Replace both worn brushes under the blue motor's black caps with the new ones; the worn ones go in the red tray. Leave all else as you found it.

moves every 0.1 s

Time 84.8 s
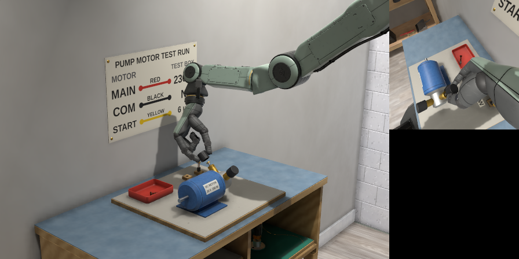C517 R506648663554571454417554487011t519536648i520579650m508554576r487551567e568578647

R509510493
R509510493500501500500
R506507495
R505506496
R503505497
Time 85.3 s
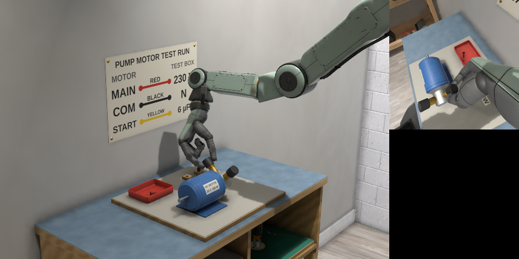C517 R510652660553571453417554488011t519536648i520579650m508554576r487551567e573584643

hold
R500501499
hold
hold
R500501499508511493500t502514497i502488497
R500502499516521485500t502515496i502487496
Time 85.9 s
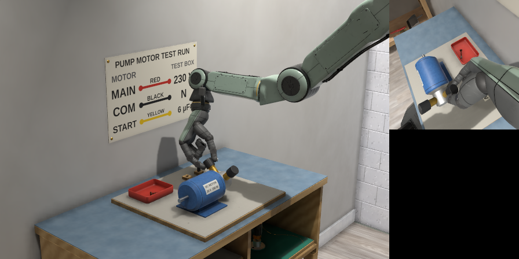C517 R510653660553571453420560501011t519536649i521578650m508554576r487551567e574586641

R500501499520526482500
R500501499522529480500t503516496
R501502499523531479500
R500501499524532478500
R500501499524531478500
